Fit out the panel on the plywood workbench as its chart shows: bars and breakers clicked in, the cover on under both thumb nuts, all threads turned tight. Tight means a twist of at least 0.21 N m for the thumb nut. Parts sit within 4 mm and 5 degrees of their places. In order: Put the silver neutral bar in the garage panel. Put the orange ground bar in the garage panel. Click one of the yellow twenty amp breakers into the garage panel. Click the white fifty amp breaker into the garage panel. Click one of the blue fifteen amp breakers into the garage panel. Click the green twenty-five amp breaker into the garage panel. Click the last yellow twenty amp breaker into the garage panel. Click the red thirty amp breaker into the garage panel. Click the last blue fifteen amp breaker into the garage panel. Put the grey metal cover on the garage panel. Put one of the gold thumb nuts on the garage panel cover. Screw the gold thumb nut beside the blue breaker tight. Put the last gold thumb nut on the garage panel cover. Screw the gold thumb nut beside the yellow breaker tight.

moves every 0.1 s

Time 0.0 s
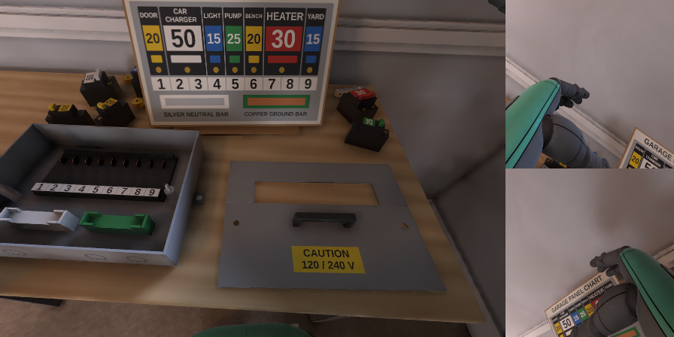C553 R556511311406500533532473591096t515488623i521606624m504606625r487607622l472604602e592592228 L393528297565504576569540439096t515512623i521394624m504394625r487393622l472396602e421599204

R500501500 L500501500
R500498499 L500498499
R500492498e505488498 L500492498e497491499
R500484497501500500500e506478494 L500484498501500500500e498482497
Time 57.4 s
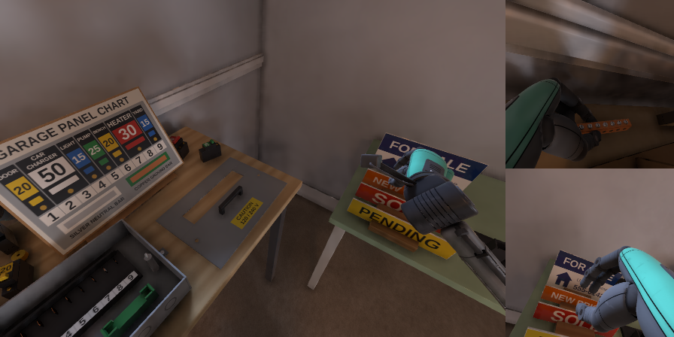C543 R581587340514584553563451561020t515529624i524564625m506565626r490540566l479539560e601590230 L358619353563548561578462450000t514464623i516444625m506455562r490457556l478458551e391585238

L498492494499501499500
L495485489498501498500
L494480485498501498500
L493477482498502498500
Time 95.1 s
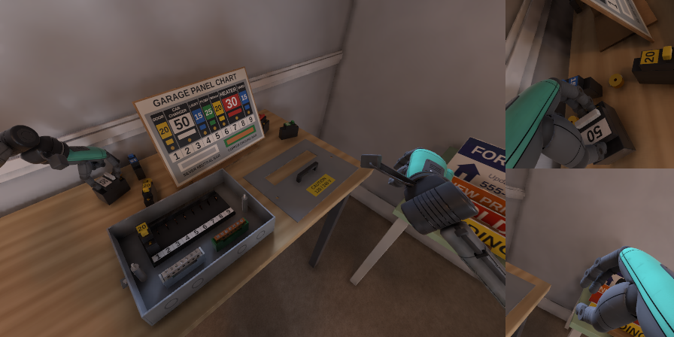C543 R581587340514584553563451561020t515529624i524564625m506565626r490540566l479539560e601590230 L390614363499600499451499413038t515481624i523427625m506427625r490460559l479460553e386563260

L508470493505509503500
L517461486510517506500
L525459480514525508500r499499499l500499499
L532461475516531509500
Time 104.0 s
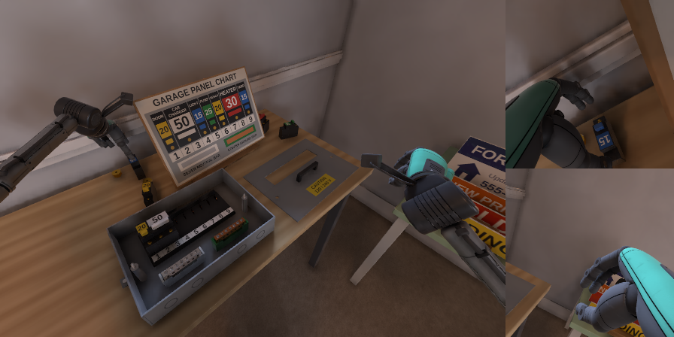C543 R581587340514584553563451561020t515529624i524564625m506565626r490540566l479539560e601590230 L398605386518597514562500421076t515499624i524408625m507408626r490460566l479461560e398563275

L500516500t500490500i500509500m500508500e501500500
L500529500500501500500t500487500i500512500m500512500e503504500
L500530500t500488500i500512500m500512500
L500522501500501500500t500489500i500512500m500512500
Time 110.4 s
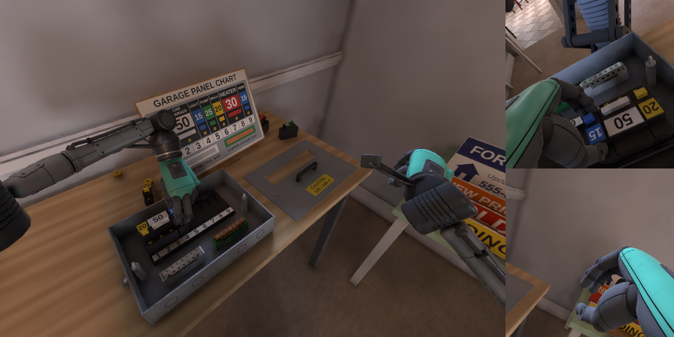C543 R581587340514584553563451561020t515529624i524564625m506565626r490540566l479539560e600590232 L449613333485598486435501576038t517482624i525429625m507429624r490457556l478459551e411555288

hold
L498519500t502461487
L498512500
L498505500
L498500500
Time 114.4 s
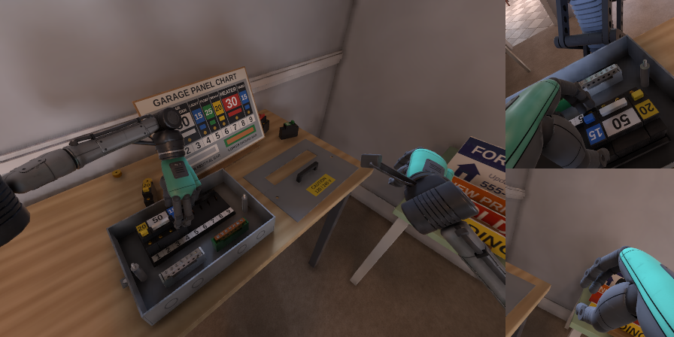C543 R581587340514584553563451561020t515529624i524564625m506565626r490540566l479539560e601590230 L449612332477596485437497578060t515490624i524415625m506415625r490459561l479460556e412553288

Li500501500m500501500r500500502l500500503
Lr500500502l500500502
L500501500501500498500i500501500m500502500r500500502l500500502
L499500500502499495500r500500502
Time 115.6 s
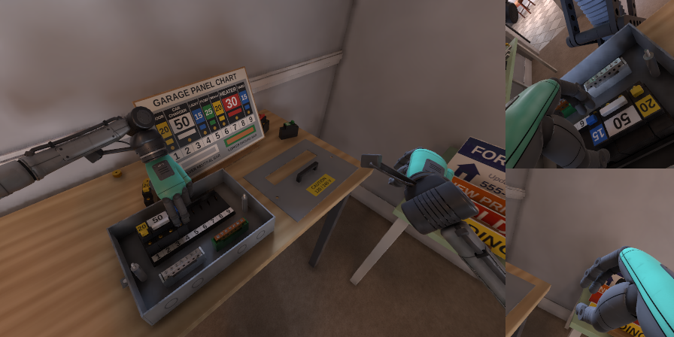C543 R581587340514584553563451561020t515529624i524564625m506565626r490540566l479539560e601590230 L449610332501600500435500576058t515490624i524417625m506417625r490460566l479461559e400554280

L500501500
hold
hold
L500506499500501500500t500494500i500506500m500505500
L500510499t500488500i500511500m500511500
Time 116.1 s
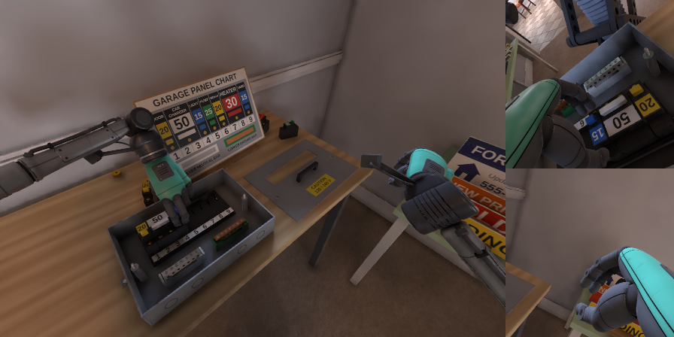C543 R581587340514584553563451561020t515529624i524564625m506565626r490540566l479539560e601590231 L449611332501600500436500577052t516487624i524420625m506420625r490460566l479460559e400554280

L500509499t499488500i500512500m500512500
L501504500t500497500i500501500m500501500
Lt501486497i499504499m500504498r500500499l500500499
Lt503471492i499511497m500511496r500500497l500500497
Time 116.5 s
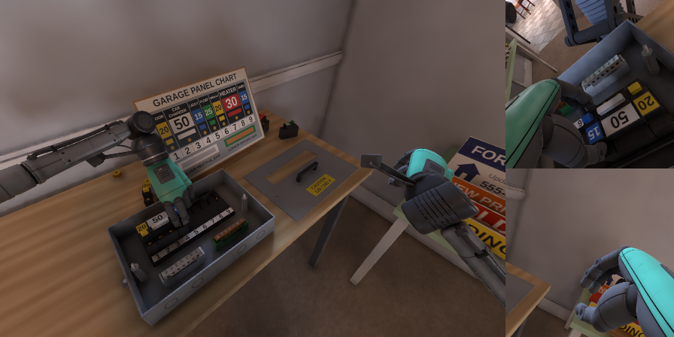C543 R581587340514584553563451561020t515529624i524564625m506565626r490540566l479539560e601590231 L449612332501600500436500577040t515480624i523426625m506426625r490460565l478460558e400555280

L500502499t503463488i498517496m500517494l501500497
Lt503465488i498517496r500500497
Lt503462487i498521495m499519494r500500497l501499498
Ll500500498
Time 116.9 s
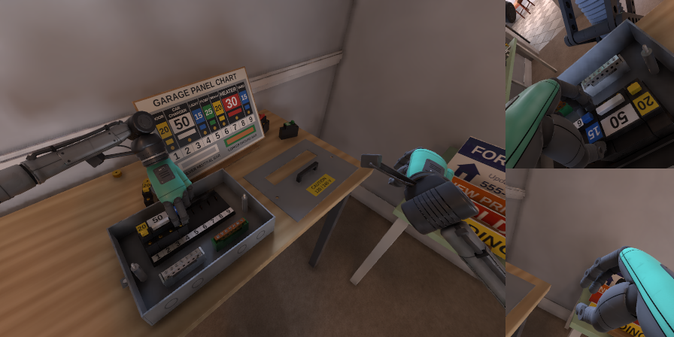C543 R581587340514584553563451561020t515529624i524564625m506565626r490540566l479539560e601590230 L449612332501600500436500577038t515480624i523427625m506427625r490460561l479460555e400555280

Li498520495r500500497l500500498
L500505500t504461486l500500498
L500510500t504462486i499518495m500517494r500499497l500499498
L500516499t504463487l500499498
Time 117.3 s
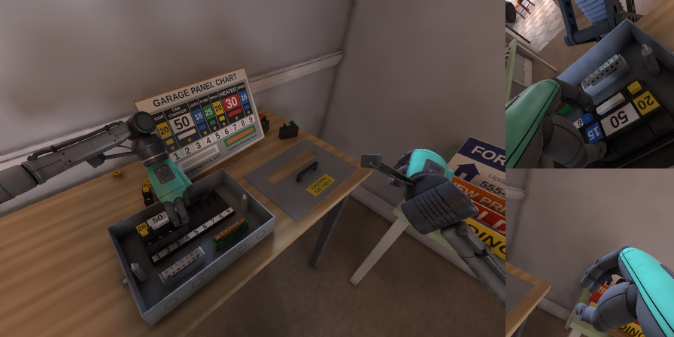C543 R581587340514584553563451561020t515529624i524564625m506565626r490540566l479539560e600590231 L449613332501600501436500577038t515480624i524428625m506427625r490459558l479459552e400556280

L500521499499501500500
L500523499t503464488i498517496m499516495r499499499l500499499
L500523499t503461487m499516495e503503501
hold
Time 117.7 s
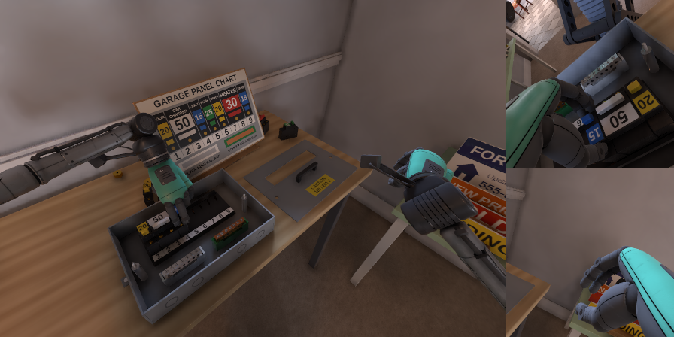C543 R581587341514584553563451561020t515529624i524564625m506565626r490540566l479539560e600590232 L449613333500600501436499577038t516482624i524429624m507429624r490458557l478458551e401556281

Lt503460486i497517496r500499499
L499519499
L499511499
L500505499
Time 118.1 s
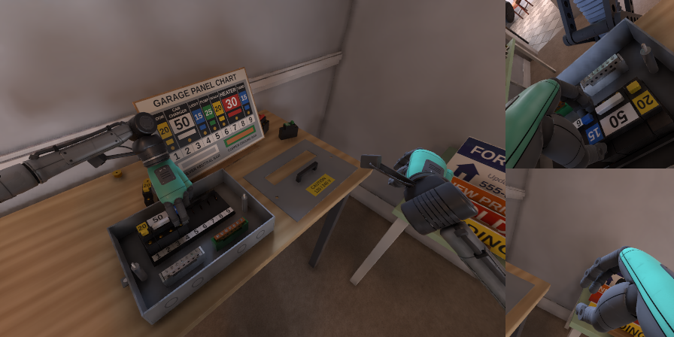C543 R581587340514584553563451561020t515529624i524564625m506565626r490540566l479539560e600590231 L449613332500600501436500577038t516481624i523429625m507429624r490458556l478458551e400555281

L500499499
L500497499
L501497499
Lt503463487i499517495r500499500
Lt503464489i499516496m499515495
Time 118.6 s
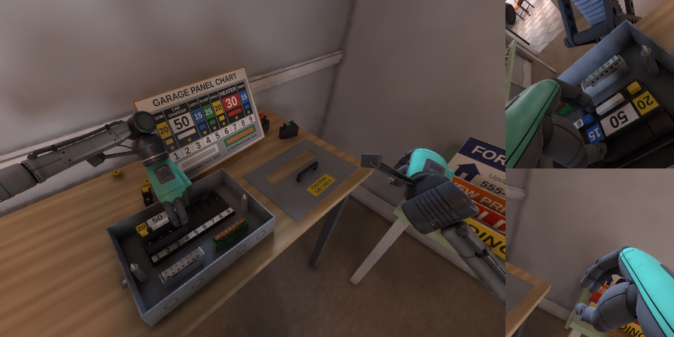C543 R581587340514584553563451561020t515529624i524564625m506565626r490540566l479539560e601590230 L449613331501600500436501577038t515482624i523429625m506428625r490457556l478458551e400555280

Lt503466489i499515496m499514495
Lt503467490i499514496m499513495
Lt502468491i499513497m500512496e498492501
Lt502469491e497488502
Rt500499500i500501500m500501500 Lt502472493i499511498m500511497e497486502
R503502499499498500500t500493500i500507500m500507500 Lt501487498i499505499m500505499
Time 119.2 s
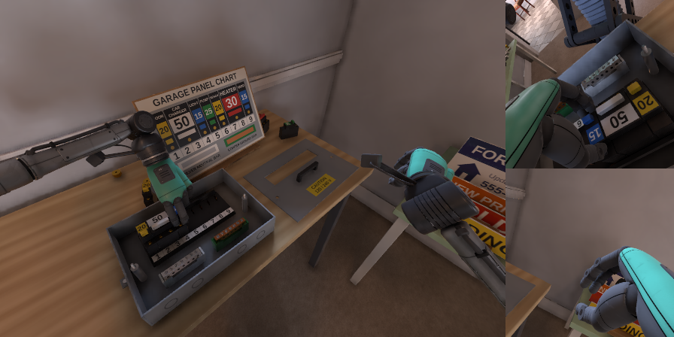C543 R581587340514584553563451561021t515529624i524564625m506565626r490540566l479539560e601590230 L449612331501600500436501577038t515482624i524428625m506428625r490457556l478458551e400552280

R507502500498496499500t500488500i500513500m500512499 L500499499t500501500i500500499m499500500
R514504501496491498500t500484500i500516500m500516500 L500496499i500499500m500499500
R521506503493485496500t500483500i500517500m500517500 L500490500t500501500i500498500m500498500
R531509503490478494500t500484500i500516500m500516500 L499481500501496499500t500501499i500498500m500498499
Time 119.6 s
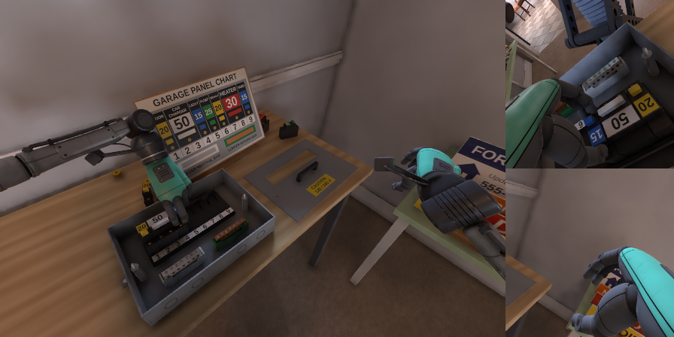C543 R586588341510586549553453570055t515512625i524582625m506582626r490540566l479539560e606585227 L449611331501600500436501577043t515484624i524427625m506427625r490457556l478458551e399551281

R539511503488473491500i500510500 L496474499502491498500t500503500i500496500m500496500e484486491
R543512499489469488500 L489473499504481496500t500503500m500496500r500502503l501502502
R543512495491468484500 L484479498505472494500t500501500i500497500r500501503l501503503
R541514489492468482500 L480487497506466492500t500499500r500502506l500502505
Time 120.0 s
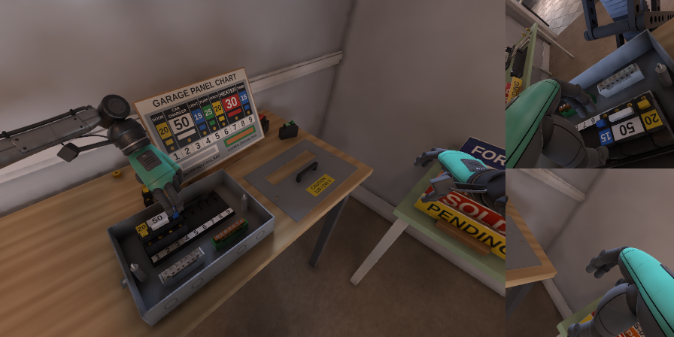C543 R602593340507592539513461591075t515502624i524592625m506592625r490540566l479539560e617568217 L445601331505600505420501560049t515487624i524423625m506422625r490458558l479460553e389547273

R538514485492469481500 L479491497506464491500r500500504
R535515480490470481500 L479493497506464490500r500500502l500500503
R532516475489471481500e503484491 L480495497504464489500t500499500r500500502
R529516470489470482500e495508490 L480495497503464488500l501500502
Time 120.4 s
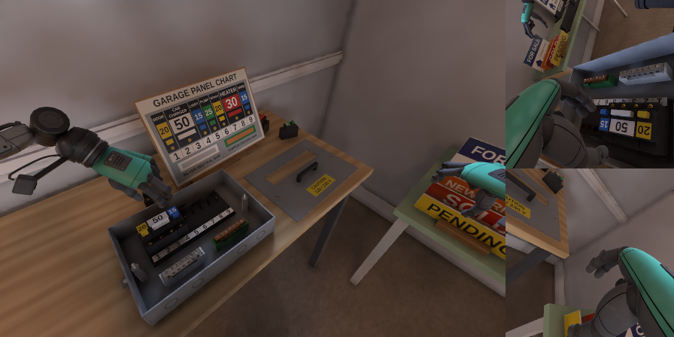C543 R616598334515594532471473592076t515502624i524592625m506592625r490540566l479539560e622553213 L439597331511598516403508521049t515486624i524422625m506422625r490459562l478461557e376546253

R525518466490469483500e491520490 L480495498502463487500r500500502
R520517467492471485500e491519492 L479494498502463486500r500500502l500500502
R515516470493475488500e493514494 L479496497501463484500
R511512477494482492500e496508497 L479496498500463484500r500501501l500500501
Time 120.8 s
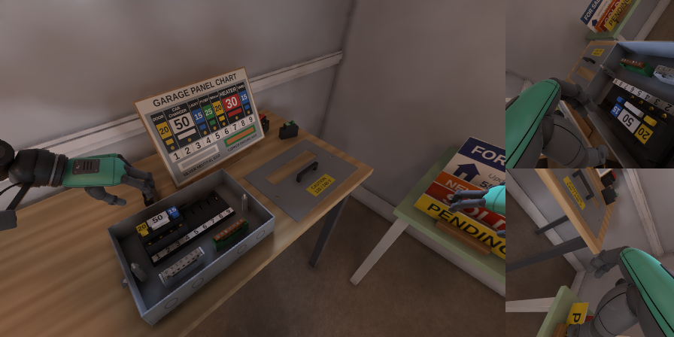C543 R626604320523593529431495572076t515502624i524592625m506592625r490540566l479539560e618560209 L430594330519594528410528466048t515485624i524422625m506422625r490459565l478461559e370541234

R507509485496488495500e498504499 L479496498499463485500r500501501
R503506492498493497500 L482497499498467487500
L485498499498474490500
R500502499499499499500 L489498500499479492500
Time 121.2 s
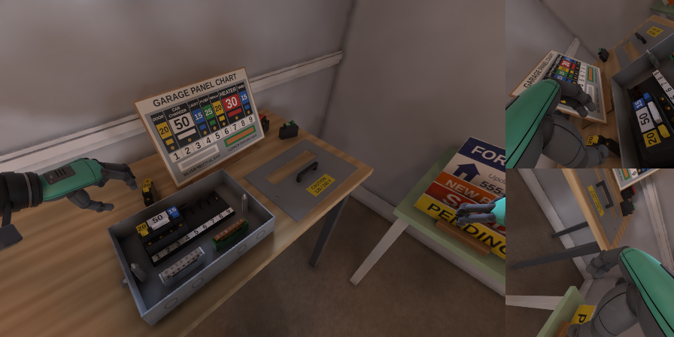C543 R628606315525593529422501563076t515502624i524592625m506592625r490540566l479539560e617562208 L423592330522591535441541431048t515485624i524422625m506422625r490460566l479461560e369535222

R500502500 L489499500499481493500
L491499499499483494500
L493499499499486495500
L495499498499489496500
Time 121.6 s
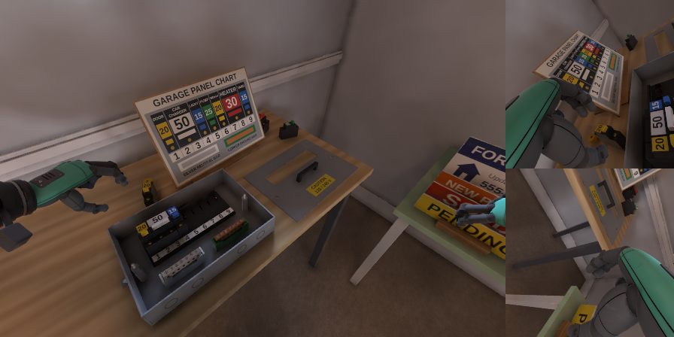C543 R628606315525593528422502563076t515502624i524592625m506592625r490540566l479539560e617561208 L419591329521590539462544419048t515485624i524422625m506422625r490460566l479461560e369531218

L495500499499490497500
L495500500499489497500
L495499501499489497500
L495500500499489496500
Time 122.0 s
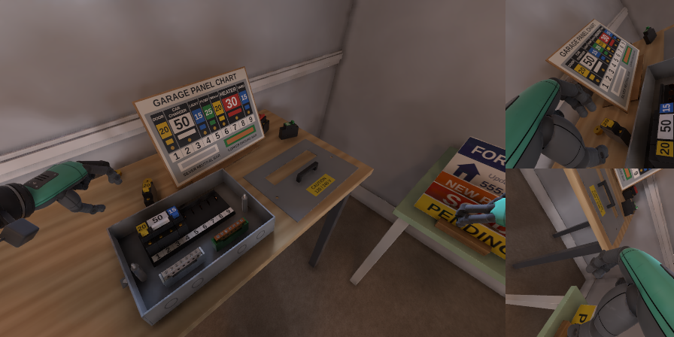C543 R628606315525593528422502563076t515502624i524592625m506592625r490540566l479539560e617561208 L417590329519589541476544414048t515485624i524422625m506422625r490460566l479461560e369533216

L493501499499486496500
L489500498500477495500
L486498498501469494500
L484497499502464493500
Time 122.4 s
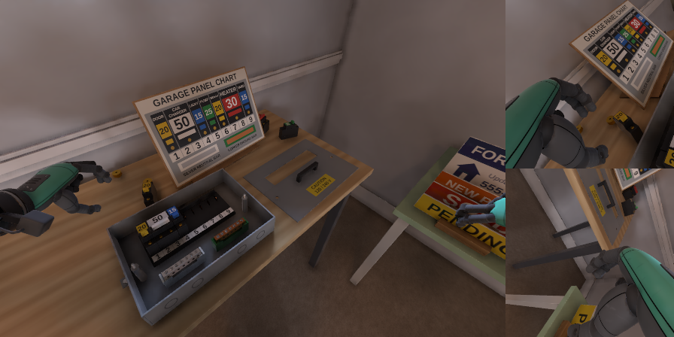C543 R628606315525593528422502563076t515502624i524592625m506592625r490540566l479539560e617561208 L412590329513588545505545411048t515485624i524422625m506422625r490460566l479461560e370535213

L483497499503462494500
L483498499504462496500
L484499499504463497500
L486500499503468498500
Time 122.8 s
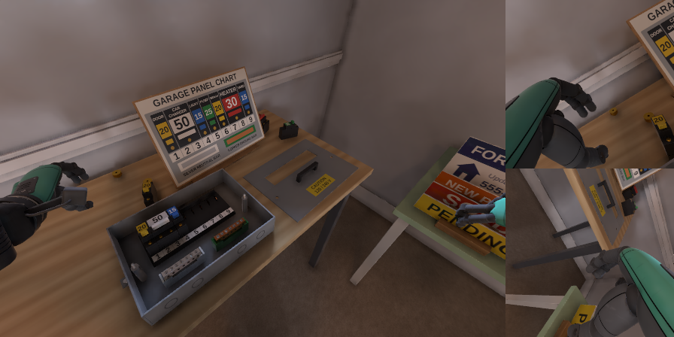C543 R628606315525593528422502563076t515502624i524592625m506592625r490540566l479539560e617561209 L405588329494585552551548428048t515485624i524422625m506422625r490460566l479461560e369537221

L489500499502474499500
L492501499501481500500
L495501500500488500500
L498502500500494500500
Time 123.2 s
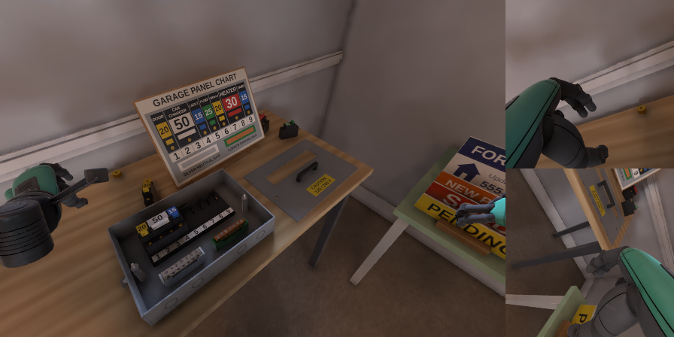C543 R628607315525593528422502563076t515502624i524592625m506592625r490540566l479539560e617561208 L401587328481584551569549446048t515485624i524422625m506422625r490460566l479461560e369538231

hold
hold
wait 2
L500501500
B500499502
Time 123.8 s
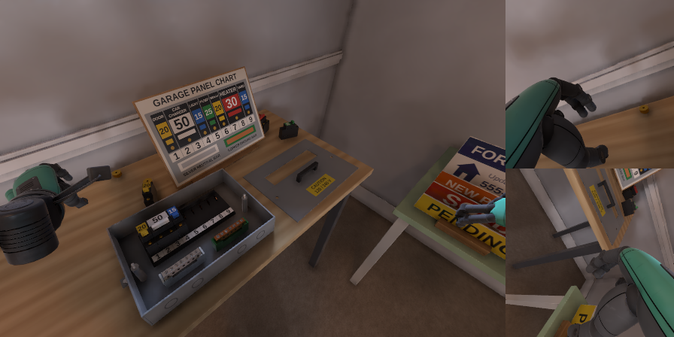C543 R628607315525593528422502563076t515502624i524592625m506592625r490540566l479539560e617561208 L401587328480584551570549448048t515485624i524422625m506422625r490460566l479461560e369539232

B500495508
B501490518
B502484529
B503479539
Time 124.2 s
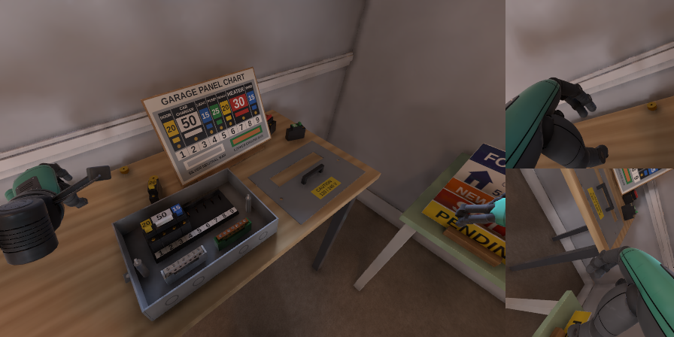C543 R628606315525593528422502563076t515502624i524592625m506592625r490540566l479539560e617561207 L401587328480584551570548448048t515485624i524422625m506422625r490460566l479461560e369539234

B504473548
B504469556
B505464564
B506461570
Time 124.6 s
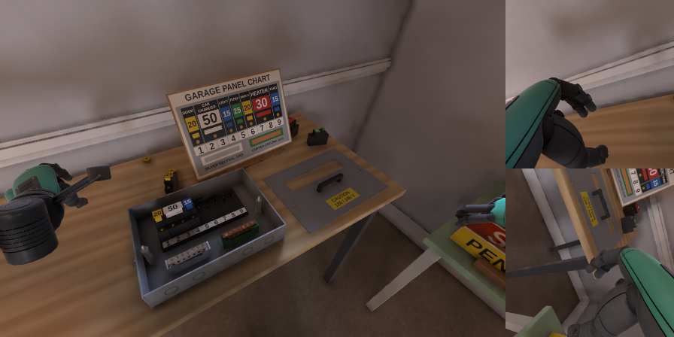C543 R628606315525593528422502563076t515502624i524592625m506592625r490540566l479539560e615561205 L401587328480584551570548448048t515485624i524422625m506422625r490460566l479461560e368539235

B507458576
B507456581
B508453585
B508452588
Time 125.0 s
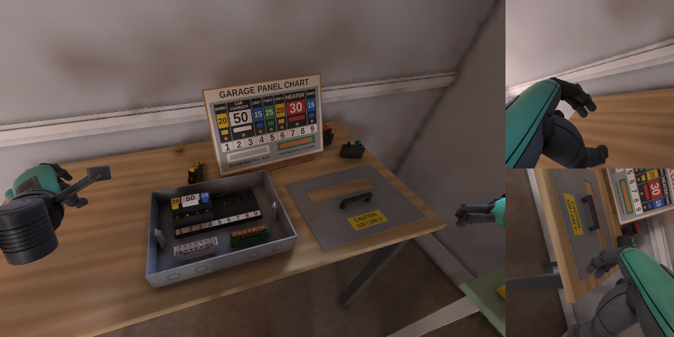C543 R628606315525593528422502563076t515502624i524592625m506592625r490540566l479539560e615561205 L401587328480584551570548448048t515485624i524422625m506422625r490460566l479461560e368539236

B508451589
B508451589
B508452587
B508454584
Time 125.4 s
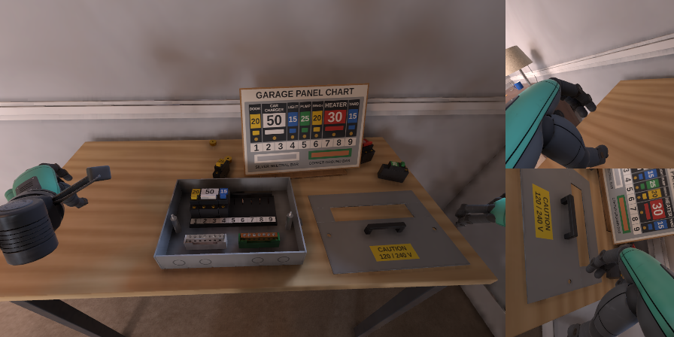C543 R628607315525593528422502563076t515502624i524592625m506592625r490540566l479539560e617561209 L401587328480584551570549448048t515485624i524422625m506422625r490460566l479461560e369539232

B508456580
B507458576
B506461570
B505465564
